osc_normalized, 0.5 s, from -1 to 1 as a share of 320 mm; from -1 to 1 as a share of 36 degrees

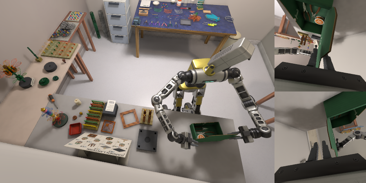R 563 -203 175, 25 87 -42, -96 28 0, 14. L 537 52 202, -3 -91 -42, 100 -3 0, 20. Base. Camera 685 -630 1232, -50 2 -86, 8 100 -2

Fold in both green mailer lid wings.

[0.000, 0.000, 0.000, 0.000, 0.000, 0.000, 0.74, 0.000, 0.000, 0.000, 0.000, 0.000, 0.000, 0.91, 0.000, 0.000, 0.000]
